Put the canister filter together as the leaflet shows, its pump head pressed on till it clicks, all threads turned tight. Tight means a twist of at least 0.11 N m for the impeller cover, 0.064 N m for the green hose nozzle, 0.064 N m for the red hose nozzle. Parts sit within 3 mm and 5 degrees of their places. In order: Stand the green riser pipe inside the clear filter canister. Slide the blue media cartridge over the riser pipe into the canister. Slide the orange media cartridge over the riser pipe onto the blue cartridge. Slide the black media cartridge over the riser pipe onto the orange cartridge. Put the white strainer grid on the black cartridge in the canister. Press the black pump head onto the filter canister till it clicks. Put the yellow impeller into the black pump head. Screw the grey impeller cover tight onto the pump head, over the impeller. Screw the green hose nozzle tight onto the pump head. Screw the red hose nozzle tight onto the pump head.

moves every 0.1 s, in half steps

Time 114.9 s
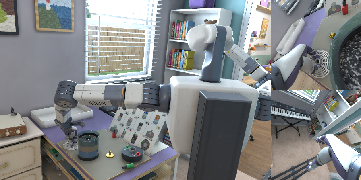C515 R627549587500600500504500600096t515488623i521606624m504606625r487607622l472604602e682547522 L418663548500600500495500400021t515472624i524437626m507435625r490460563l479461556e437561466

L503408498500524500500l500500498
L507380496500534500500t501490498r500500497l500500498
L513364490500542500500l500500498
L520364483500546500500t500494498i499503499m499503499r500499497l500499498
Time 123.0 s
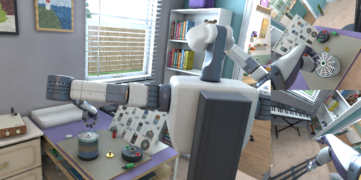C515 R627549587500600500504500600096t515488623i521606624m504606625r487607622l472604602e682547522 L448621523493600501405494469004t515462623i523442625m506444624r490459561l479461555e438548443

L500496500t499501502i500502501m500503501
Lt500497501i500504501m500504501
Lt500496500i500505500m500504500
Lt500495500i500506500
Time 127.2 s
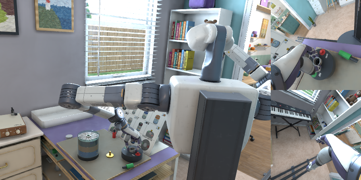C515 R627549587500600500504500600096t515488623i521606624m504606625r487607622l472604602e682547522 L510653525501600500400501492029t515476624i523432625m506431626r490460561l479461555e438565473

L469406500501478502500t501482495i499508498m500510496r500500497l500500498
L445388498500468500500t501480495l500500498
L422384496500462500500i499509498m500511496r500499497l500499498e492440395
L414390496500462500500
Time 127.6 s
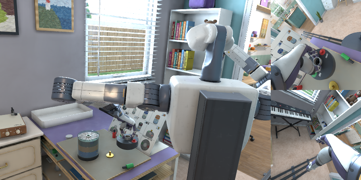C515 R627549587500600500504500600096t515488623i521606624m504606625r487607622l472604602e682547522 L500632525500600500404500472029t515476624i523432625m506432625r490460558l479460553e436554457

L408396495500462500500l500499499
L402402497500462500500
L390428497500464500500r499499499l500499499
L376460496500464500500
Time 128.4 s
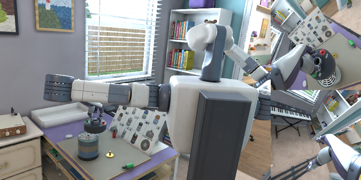C515 R627549587500600500504500600096t515488623i521606624m504606625r487607622l472604602e682547522 L454614524501600501430501429029t515476624i523432625m506432625r490457556l478459551e441545430

L449504496500486500500
L478500499
hold
L503498501499500503500
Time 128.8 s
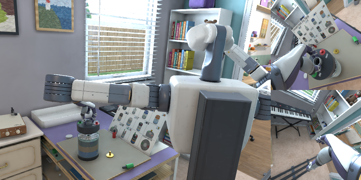C515 R627549587500600500504500600096t515488623i521606624m504606625r487607622l472604602e682547522 L447614523501600501434501425029t515476624i523432625m506432625r490457556l478459551e441545430

hold
hold
L503516501
L503534501501500502500
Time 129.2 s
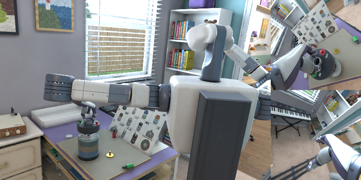C515 R627549587500600500504500600096t515488623i521606624m504606625r487607622l472604602e682547522 L447615523500600500434500425029t515476624i523432625m506432625r490457556l478459551e441545430

L501538502
L501530502
L501520502
L502516499
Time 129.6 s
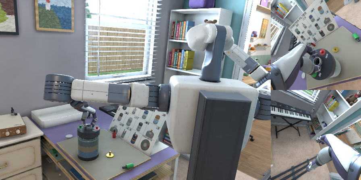C515 R627549587500600500504500600096t515488623i521606624m504606625r487607622l472604602e682547522 L448622524499600501434500425029t515476624i523432625m506432625r490457556l478459551e440546432

L502508499
L500504500
hold
hold
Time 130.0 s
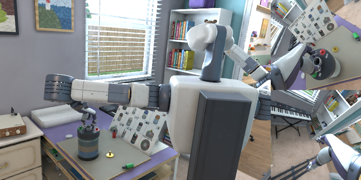C515 R627549587500600500504500600096t515488623i521606624m504606625r487607622l472604602e682547522 L448624524499600501434500425029t515476624i523433625m506432625r490457556l478459551e440546432

hold
L500504500
L500510500
L500516500
L500520500
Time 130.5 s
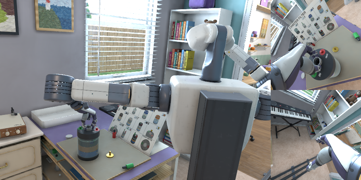C515 R627549587500600500504500600096t515488623i521606624m504606625r487607622l472604602e682547522 L448624524499600501434500424029t515476624i523433625m506432625r490457556l478459551e440546433

L500526500
L500530500
L498532501
L498534501
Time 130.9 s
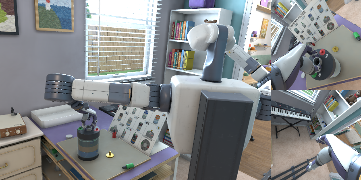C515 R628549586499600500504500600096t515488623i521606624m504606625r487607622l472604602e682547522 L448624524498600501435500424029t515477624i523434625m506433625r490457556l478459551e440546433

hold
hold
L497524499
L497514499
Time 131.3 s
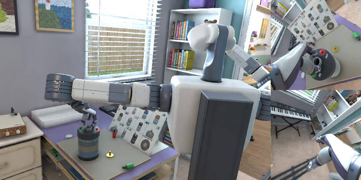C515 R628549586499600500504500600096t515488623i521606624m504606625r487607622l472604602e682547522 L448624524498600501435499424029t515477624i523434625m506433625r490457556l478459551e440546433

L497506499
L499498498
L499490498
L500486500
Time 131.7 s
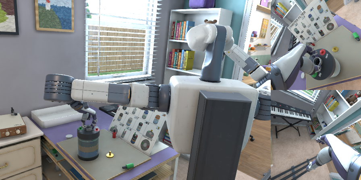C515 R627549587500600500504500600096t515488623i521606624m504606625r487607622l472604602e682547522 L448624524499600500434500425029t515476624i523433625m506432625r490457556l478459551e440546432

L500486500
hold
hold
hold
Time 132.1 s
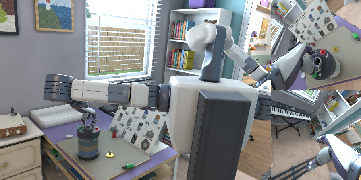C515 R627549587500600500504500600096t515488623i521606624m504606625r487607622l472604602e682547522 L448623524499600501434500425029t515476624i523433625m506432626r490457556l478459551e440546432

hold
L503498501
L502504499t501485496i499507498m500508497
L502504499t500495499i500502499m500503499
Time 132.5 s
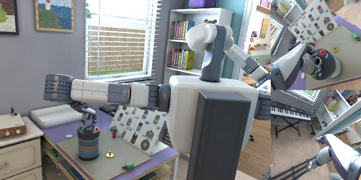C515 R627549587500600500504500600096t515488623i521606624m504606625r487607622l472604602e682547522 L448624524499600501434500425029t515476624i524433625m507432626r490457556l478459551e440546432

L500498500t500501500i500499500m500499500
L500496500t500503500i500497500m500497500
L498492501500502500500t500505500i500495500m500495500
L499472505500508500500t500508500i500490500m500491500r500502504l500500503
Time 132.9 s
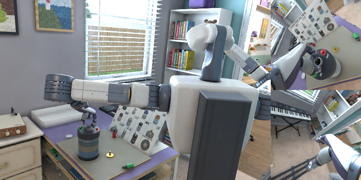C515 R627549587500600500504500600096t515488623i521606624m504606625r487607622l472604602e682547522 L448623524499600501434500425035t515480625i524429625m507429626r490457556l478459551e440546432

L500452516500516500500t500506500i500493500r500501503l500501503
L499454552500528500500t500503499r500502507l501502506
L498478588497540499500t500496499i500501500m500502499r500501507l501502506
L496520608497546499500t500490499i500503500m500505499
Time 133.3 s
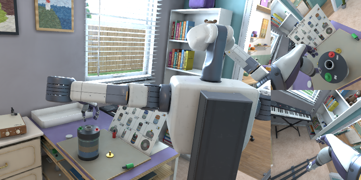C515 R627548587500600500504500600096t515488623i521606624m504606625r487607622l472604602e682547522 L447615536500600501419500441045t515483624i524423625m507423625r490459564l479461558e438549443

L495558604498546501500t500497500m500504499
L496588582500546500500t500494500i500503500m500503500
L498600562500546500500t500502500i500501500m500500501
L496606551500544500500
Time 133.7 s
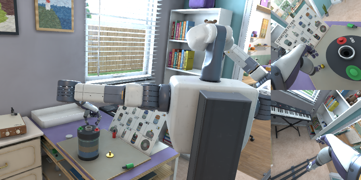C515 R627549587500600500504500600096t515488623i521606624m504606625r487607622l472604602e682547522 L447633552501600500405501470037t515478624i524426625m507426625r490459565l479461559e437559470

L498604550501542502500m500499500
L497590544499536503500t500502501
L497566534499528503500e536540581
L499532517e521516541
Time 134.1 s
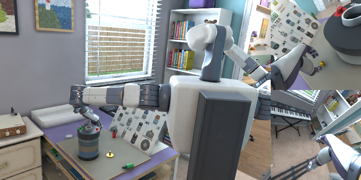C515 R627549588500600500504500600096t515488623i521606624m504606625r487607622l472604602e682547522 L446649560500600499400500493040t515481625i524426625m507426625r490459565l479461559e444569490

hold
L498498497
L499500498500500500500
hold
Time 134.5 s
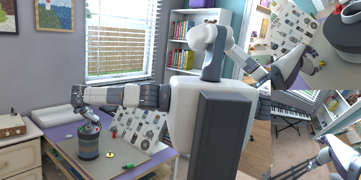C515 R627549587500600500504500600096t515488623i521606624m504606625r487607622l472604602e682547522 L446649560500600500400500493040t515481625i524426625m507426625r490459565l479461559e445570492

hold
L498522501
L499542498t500494500i500504500m500505500
L500552500
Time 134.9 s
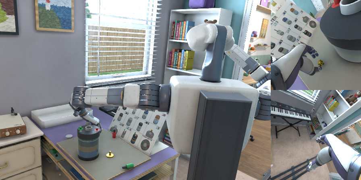C515 R627549587500600500504500600096t515488623i521606624m504606625r487607622l472604602e682547522 L446655560500600500400500493036t515479625i524428625m507428625r490459565l479461559e446572494

L498540501t500494500i500504500m500505500
L499524503t500495500i500504500m500505500
L500508500t500495500i500504500m500505500
Lt500495500i500504500m500505500
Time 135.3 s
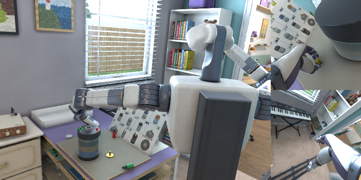C515 R627549587500600500504500600096t515488623i521606624m504606625r487607622l472604602e682547522 L446659560500600500400500493023t515472625i524433625m506434625r490459565l479461559e448575496

Lt500495500i500504500m500505500
Lt500495500i500504500m500505500
Lt500500499i500505500m499500500
Lt500494498i500501500m500502499
